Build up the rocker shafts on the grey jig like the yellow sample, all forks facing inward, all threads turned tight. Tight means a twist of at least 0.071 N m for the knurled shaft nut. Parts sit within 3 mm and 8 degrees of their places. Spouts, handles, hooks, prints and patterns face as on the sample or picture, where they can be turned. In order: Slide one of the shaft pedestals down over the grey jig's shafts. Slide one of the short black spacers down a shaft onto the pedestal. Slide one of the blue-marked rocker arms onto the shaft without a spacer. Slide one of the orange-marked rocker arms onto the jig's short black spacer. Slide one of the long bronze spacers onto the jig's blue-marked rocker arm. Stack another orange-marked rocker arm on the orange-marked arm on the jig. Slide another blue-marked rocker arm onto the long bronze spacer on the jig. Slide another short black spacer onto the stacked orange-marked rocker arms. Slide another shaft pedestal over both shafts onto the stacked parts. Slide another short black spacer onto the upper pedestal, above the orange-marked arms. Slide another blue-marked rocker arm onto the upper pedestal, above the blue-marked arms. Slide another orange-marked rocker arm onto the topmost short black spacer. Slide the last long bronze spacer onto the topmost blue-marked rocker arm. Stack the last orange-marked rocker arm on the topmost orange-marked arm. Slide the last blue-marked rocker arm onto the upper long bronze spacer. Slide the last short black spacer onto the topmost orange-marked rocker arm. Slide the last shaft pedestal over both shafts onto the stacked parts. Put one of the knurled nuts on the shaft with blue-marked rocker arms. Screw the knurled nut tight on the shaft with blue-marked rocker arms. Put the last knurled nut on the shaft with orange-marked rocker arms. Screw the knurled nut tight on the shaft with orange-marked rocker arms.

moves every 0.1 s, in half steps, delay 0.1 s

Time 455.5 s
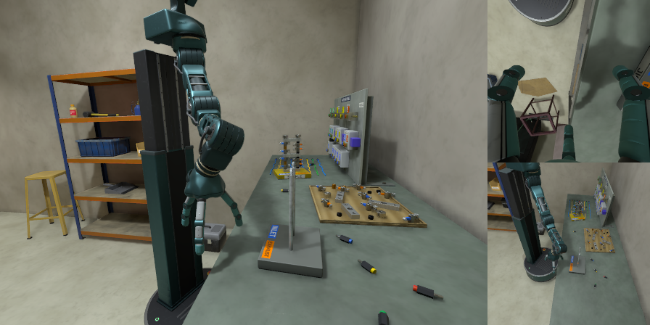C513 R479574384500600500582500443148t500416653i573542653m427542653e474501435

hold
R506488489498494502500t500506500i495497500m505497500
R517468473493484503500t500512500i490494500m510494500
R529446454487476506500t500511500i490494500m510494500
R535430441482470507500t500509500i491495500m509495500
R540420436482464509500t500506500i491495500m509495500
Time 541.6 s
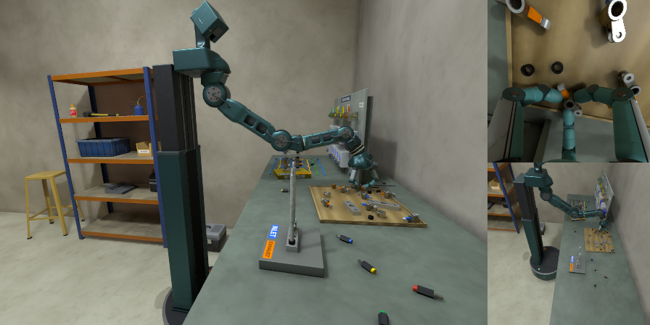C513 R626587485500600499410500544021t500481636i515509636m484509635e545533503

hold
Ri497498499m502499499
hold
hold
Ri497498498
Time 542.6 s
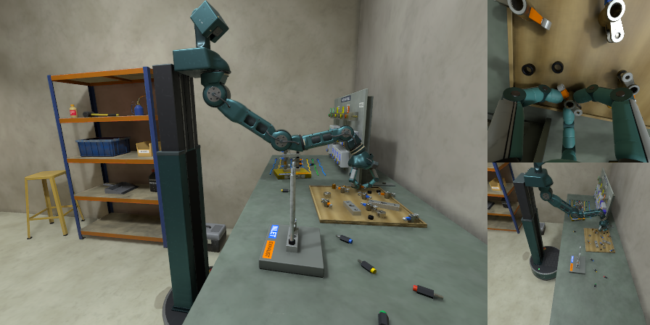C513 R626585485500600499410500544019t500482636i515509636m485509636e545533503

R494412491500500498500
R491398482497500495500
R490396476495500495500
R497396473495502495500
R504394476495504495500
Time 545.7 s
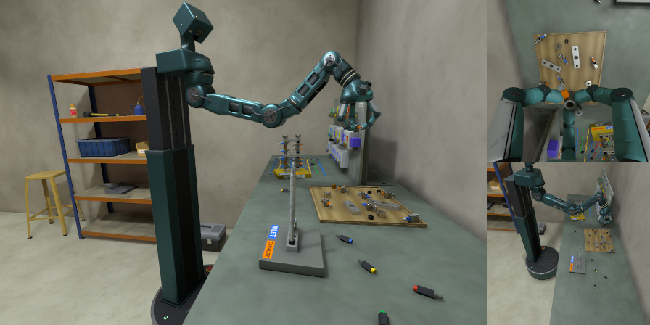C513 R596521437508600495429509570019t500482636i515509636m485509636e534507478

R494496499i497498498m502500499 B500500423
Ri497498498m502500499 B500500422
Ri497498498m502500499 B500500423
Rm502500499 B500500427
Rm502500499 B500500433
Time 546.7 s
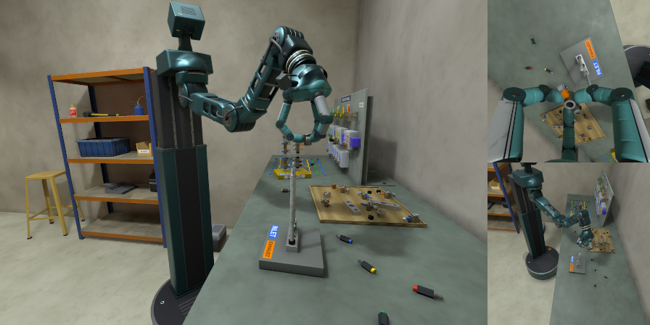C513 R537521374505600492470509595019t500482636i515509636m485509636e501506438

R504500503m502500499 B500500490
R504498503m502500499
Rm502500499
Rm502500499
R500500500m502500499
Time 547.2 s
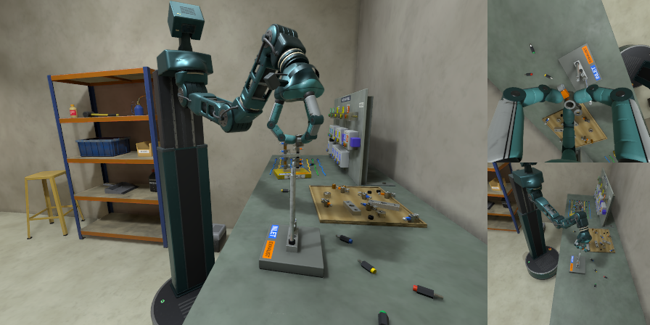C513 R534521372505600492473509596019t500482636i515509636m485509636e498507436

Rm502500499
Rm502500499
Rm502500499
Rm502500499
Rm502500499
Rm502500499
R495502503504506503500i497497498m502500499
R490504508509512504500i497497498m502500499
R490514508511514504500i498497498m502500499
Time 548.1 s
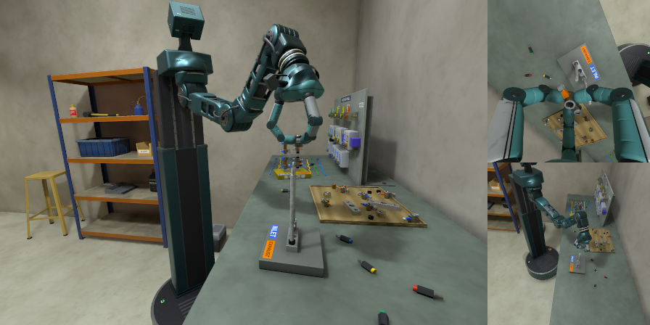C513 R533521372503600494476507597019t500482636i515509636m485509636e498506436

R491524506511514506500i498497498m502500499
R493520505507510505500i498497498m502500499
Ri498497498m502501499
Ri498497498m502501499
Ri498497498m502501499
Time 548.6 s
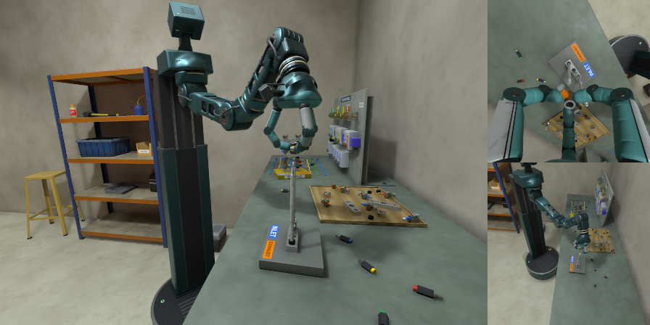C513 R531525374500600500484500599019t500482636i515509636m485509636e498505436

Ri498497498m502500499
Ri498497498m502500499
Ri498497498m502501499
Ri498497498m502501499
Ri498497498m502501499
Ri498497498m502501499
R500500500i498497499m502501500
R498506498i498497499m502501500
R497514495498498498500i498497498m502501499
R495522495496496497500i497497498m502501499
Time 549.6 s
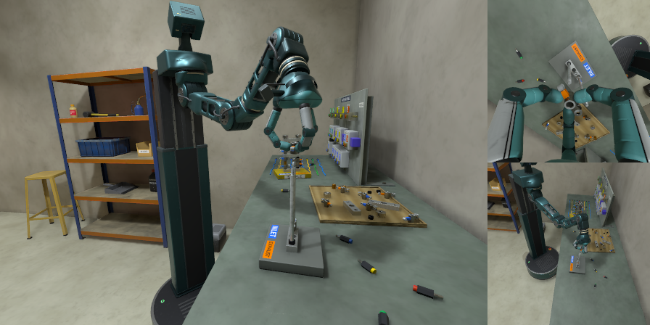C513 R531525374500600500484500599019t500482636i515509636m485509636e498505436

R494526497495496495500i497497498m502501499
R496524497i498497498m502501500
R496522497498498500500i498497498m502501500
R498514500i498497498m502501500
R500504500i498497498m502501499
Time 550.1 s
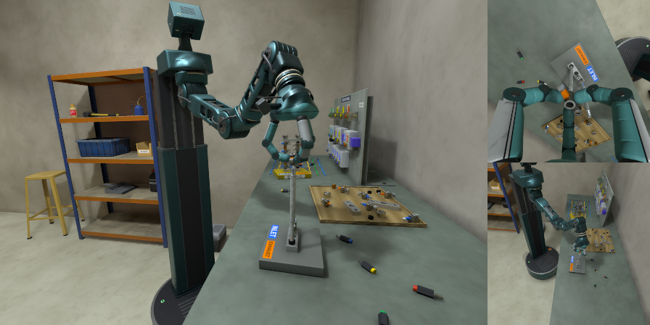C513 R530532372502600497481503598019t500482636i515509636m485509636e496513437

Ri498497498m502500499
Ri498497498m502500499
Ri498497498m502501499
Ri498497498m502501499
Ri498497498m502501499
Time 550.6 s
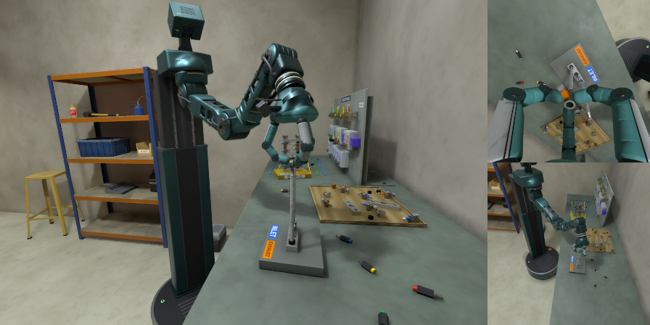C513 R530532372502600497481504598019t500482636i515509636m485509636e496513437

Ri498497498m502501499
Ri498497499m502501500
Ri498497499m502501500
Ri498497498m502501500
R500502500i497497497m502501499
R500506500i497497497m502501499
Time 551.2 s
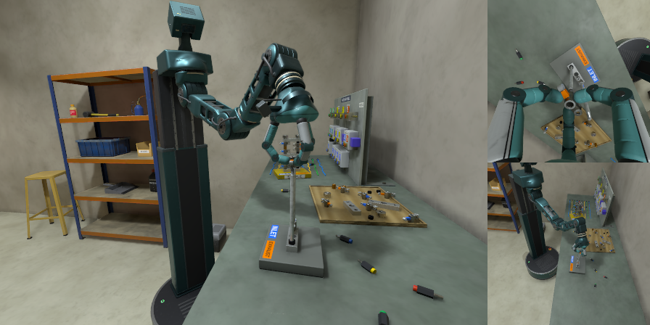C513 R530532372502600497481504598019t500482636i515509636m485509636e496513437

R500510502i498497498m502501499
R500514502i498497499m502501500
R500518500i498497499m502501500
R500518500i498497498m502501499
R498514500i497497498m502501499
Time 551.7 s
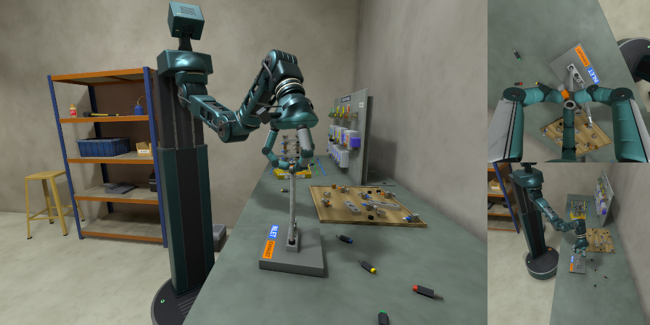C513 R530536373502600497481504598019t500482636i515509636m485509636e495515438

R498510500i497497498m502501499
R500508500i498497498m502501499
Ri498497498m502501499
Ri498497498m502501499
Ri498497499m502501500
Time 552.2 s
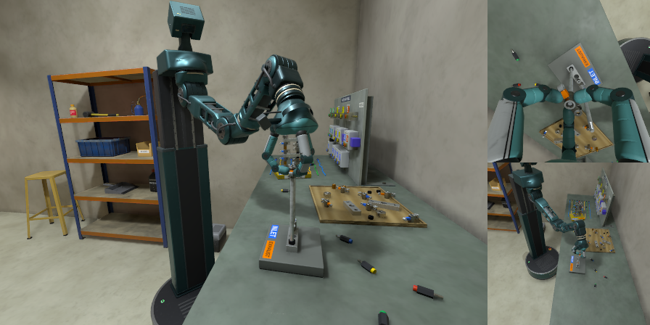C513 R530538372502600497481504598019t500482636i515509636m485509635e495516438

Ri498497499m502501500
Ri498497498m502501499
Ri497497498m502501500
R500510500499498496500i497497498m502501500
R500522502496498487500i498497498m502501500
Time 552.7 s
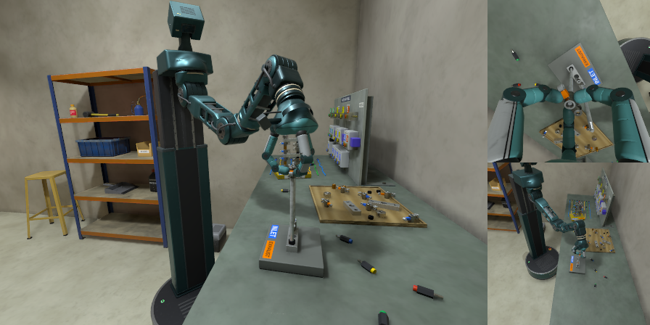C513 R530538372503600497481504598019t500482636i515509636m485509636e495516438

R498530502494500477500i498497498m502501499
R498530500492500468500i498497498m502501499
R498526500490500466500i498497499m502501499
R500524500490500464500i498497499m502500499
R500526500490500464500i497497499m503500499
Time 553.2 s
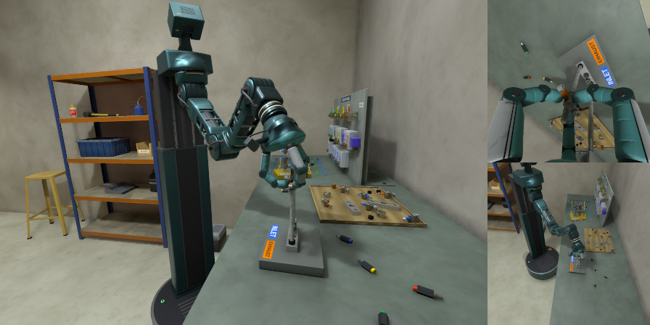C513 R530545372528596489483516597020t500482636i516509636m484509636e487530442

R500530500490500464500i497497498m503500498
R500538500492500466500i496496498m503500498
R500546500493500470500i496496499m503500498
R500556500495500481500i495496500m504499497
R502562500
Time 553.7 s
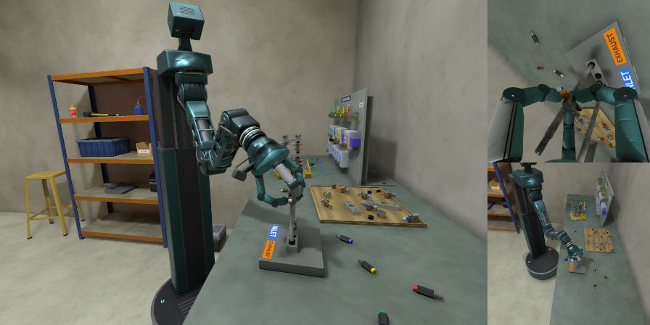C513 R531555372555582482489528595024t500481637i518510635m482510638e475546452

R502564500i496496500m505499496
R502564500
R502562500
R502558500
R502548500
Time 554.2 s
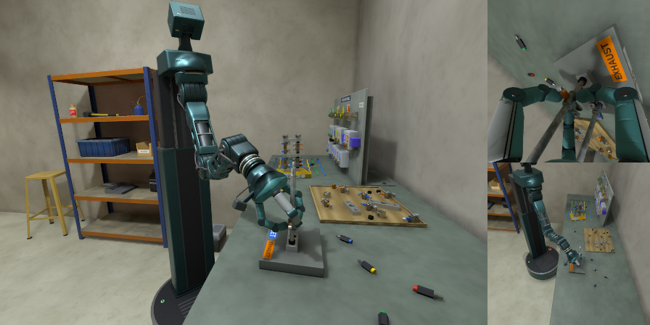C513 R531569372555582482490528595023t500481637i518510635m483510638e473550456

R502536502
R502524502
R502518500
R502514500
hold
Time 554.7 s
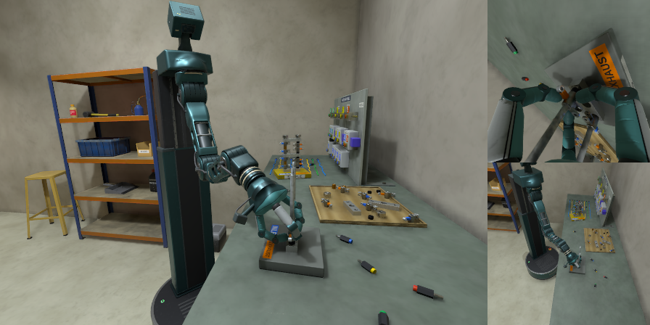C513 R531575372555581482490528595023t500481637i518510634m483510638e472552458

hold
R502510500i497498501m503499498
Rt500501500i499499501m501500500
R502508500t500499500i500500501m499500500
R500504500t500498500i501501500m498501500
R500500500t500497500i502501500m498501500
R500492500t500496500i502501500m497502500
R500472500t500493500i506503501m493504499
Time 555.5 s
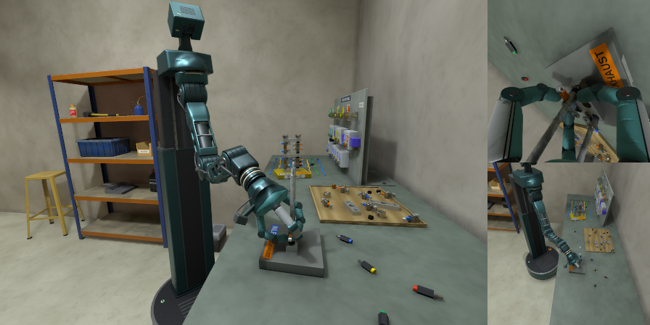C513 R531576372555581482489528596028t500478637i520511634m481511638e472552458

R500448500m495503499
R500420500t500497500i503501502m497502499
R500402500501500504500t500500499i499500501m500500499
R502404498505500519500
R502414498510500536500
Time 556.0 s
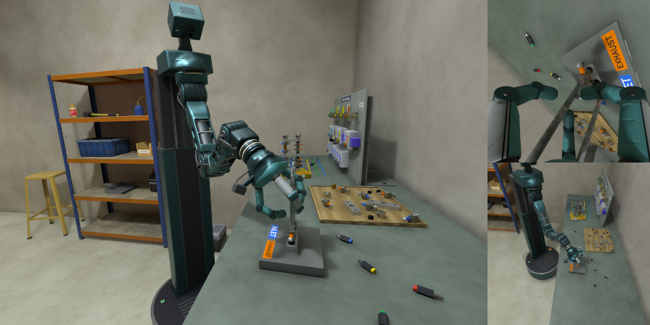C513 R531557372553583483489527596038t500473637i524514636m476514637e474548453

R502432498515500554500
R502444500519500562500
R502434500516500556500
R506418503510498543500
R527414519504494523500
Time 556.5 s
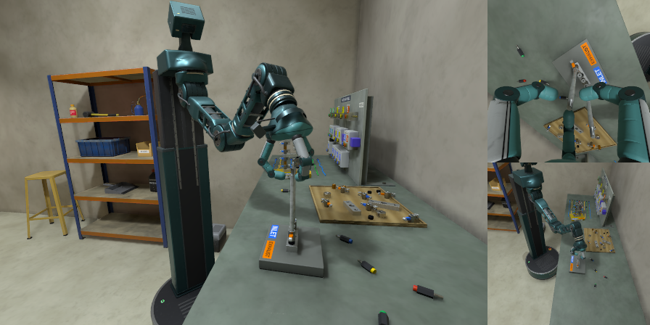C513 R530538372509599495481507598037t500473636i523513636m476514636e492522439

R552420536497488508500
R578450551492482499500
R596480562491476496500
R599506569491474494500
R596524573493474495500
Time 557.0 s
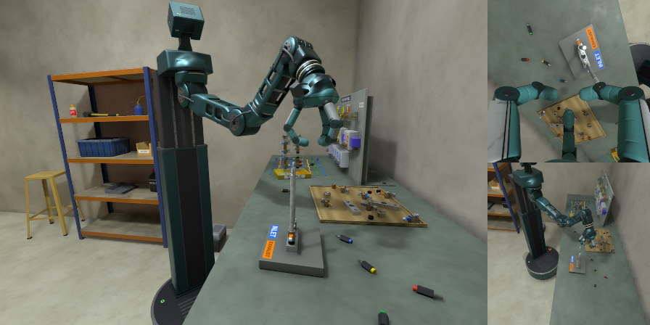C513 R549524385505599491465510593037t500473636i523513636m476514636e505510443

R586540575495474495500
R575548577497476495500
R560548570499478496500
R545538555500484498500
R525522529500492498500
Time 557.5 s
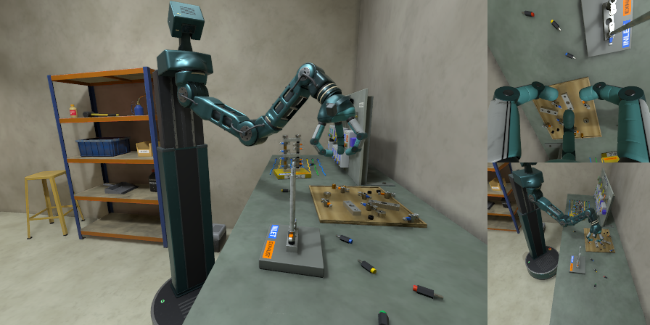C513 R569535404511599489446515583037t500473636i523513636m476514636e512520456

R506508509
hold
R498500498502500500500
hold
hold
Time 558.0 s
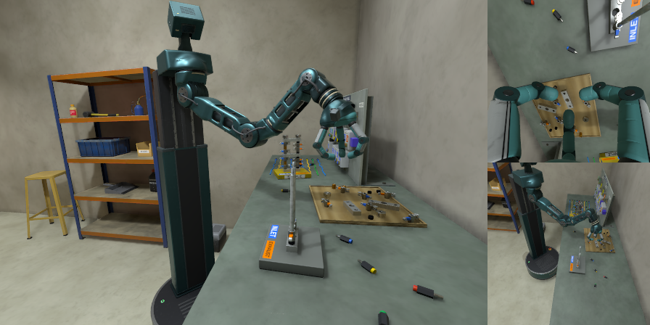C513 R571537407511599490444515582037t500473636i523513636m476514636e513522459

R500498500
R500488500e500490500
R498472500e500474500
R498458500e500462500
R500452500e502456498
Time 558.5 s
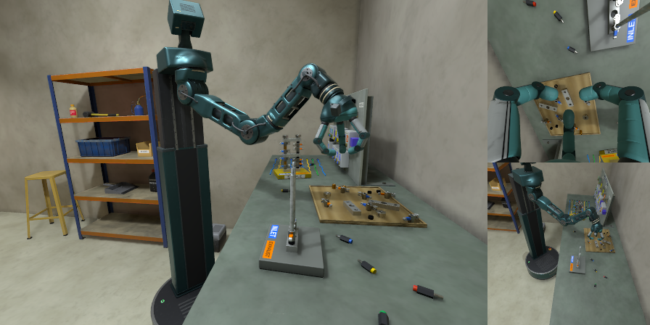C513 R571531407511599490444515582037t500473636i523513636m476514636e513517459

R500456500e502460500
R500462500e500464500
R500468500e498468502
R500480500e495474503
hold
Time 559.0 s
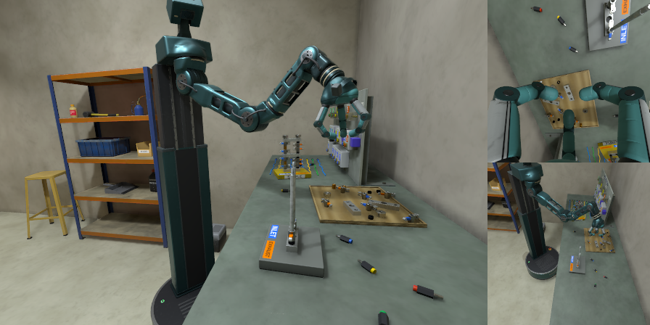C513 R571522407511599490444515582037t500473636i523513636m476514636e513508458

hold
hold
hold
R501502504500498500500
R511514528500492502500
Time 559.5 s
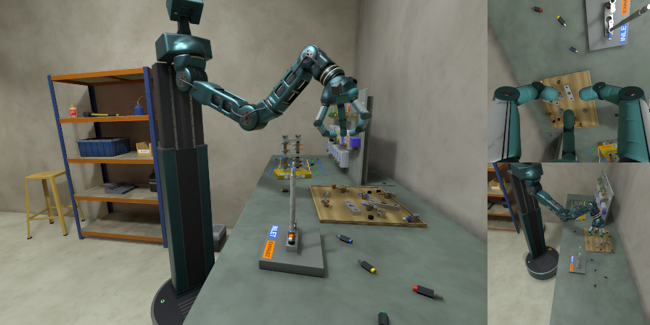C513 R571522407511599490444515582037t500473636i523513636m476514636e513507459

R522528555501486504500
R534540581503482507500
R541548599503478507500
R542552603503474507500
R540552603503474505500
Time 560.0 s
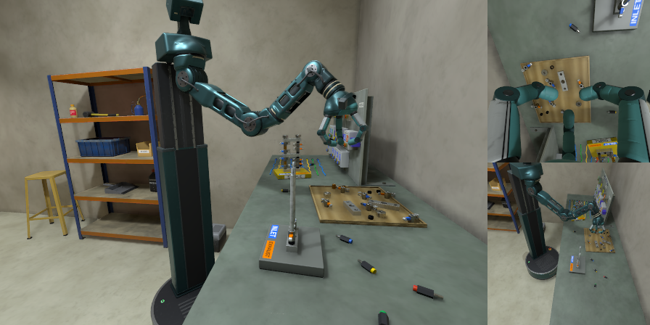C513 R579532426508599493431511572037t500473636i523513636m476514636e515513468

R540552603503476505500
R540552605503476505500
R538552605503474505500
R538554605503474505500
R536554604503476505500
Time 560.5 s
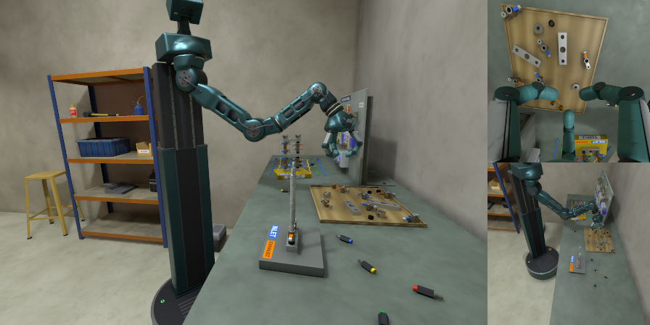C513 R590546455504600497416505553037t500473636i523513636m476514636e517520482

R536556602501476504500
R535558600502476502500
R533564600504476503500
R528572593504476503500
R524580580502480500500
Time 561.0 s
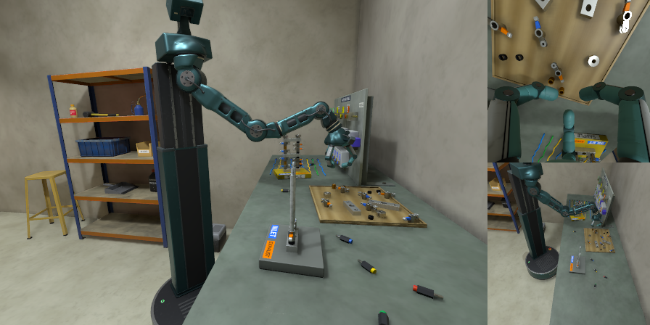C513 R599563483500600499406500533037t500473636i523513636m476514636e518521495

R514582547500488498500
R505572515500496498500
R500544500
R500514498
hold
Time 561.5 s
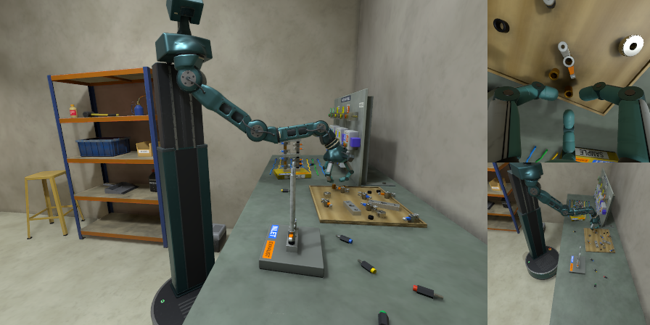C513 R602580491500600500403500526037t500473636i523513636m476514636e519522500

hold
hold
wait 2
Rt500505500i496498500m504498500
hold
Rm504498500
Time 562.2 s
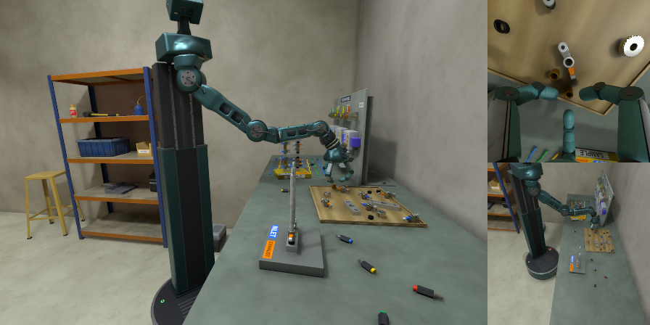C513 R602580491500600500403500526035t500474636i522513636m477513636e519522500

Rt500503498i494497497m506496497
Rt500500501i499500500m501499500
Rt500502499i496498498m505497498
R500504502t500507496i491495495m510494494
R499510504t500500501i502501501m498501501
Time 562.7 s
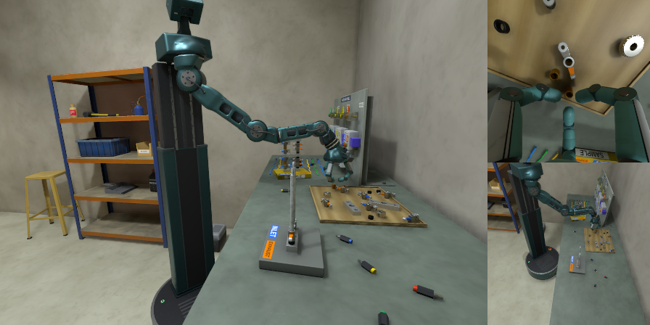C513 R602580491500600500403500526024t500479636i517510635m483510635e518522500

R497518504t500497502i504502503
R498524502m493504504
R500524502
R500520502
R500512500
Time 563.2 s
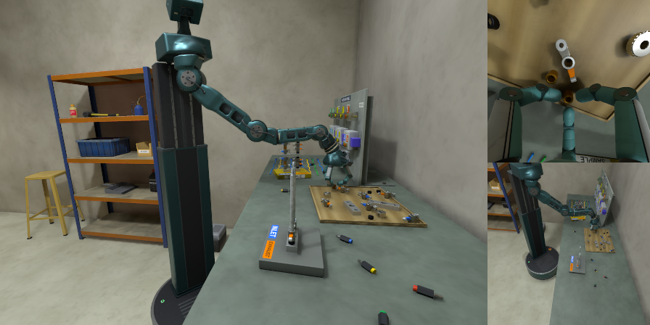C513 R601585492500600500403500526026t500478636i518510636m482511636e519522501

R500506500
hold
hold
hold
Rt500506500i496498500m504498500
hold
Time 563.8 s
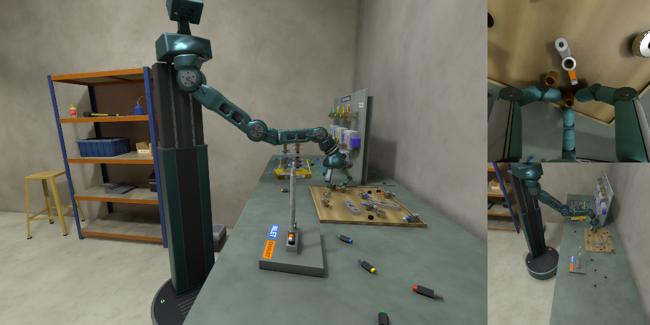C513 R601587492500600500403500526026t500478636i518510636m481511636e519522501

Rt500505500i496498500m504498500
Rt500504500i496498500m504498500
Rt500504500i496498500m504498500
Rt500504500i496498500m504498500
Rt500498500i501500500m502499500
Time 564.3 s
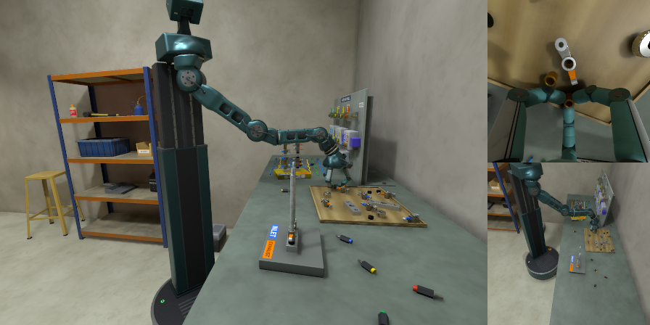C513 R601587492500600500403500526013t500486637i513507637m487508637e519522501

Rt500501499i497498498m502499498
Rt500501498
Rt500503498m502499498
hold
Rt500502499
hold
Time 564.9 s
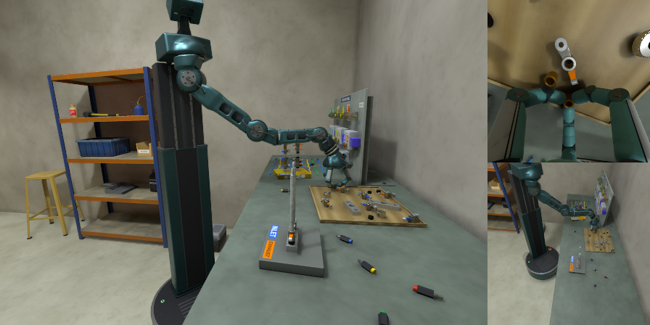C513 R601587492500600500403500526012t500486636i512507637m487507636e519522501

hold
R500494500
R500482500
R496456491500504500500
R488422477502508502500
R477408457502516502500
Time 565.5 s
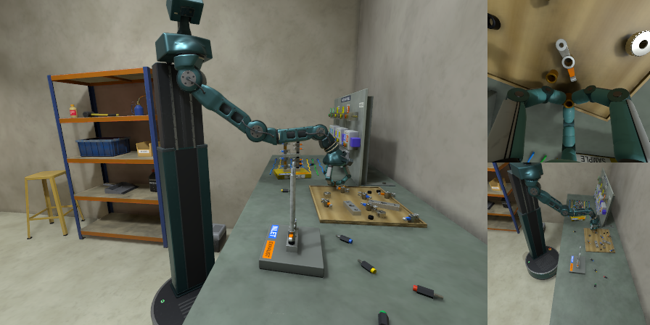C513 R601580491500600500404500528012t500486636i512507637m487507636e518523500

R463414434500526502500
R452430416499532504500
R450440407501534504500
R448444405502534502500
R446446405500536502500
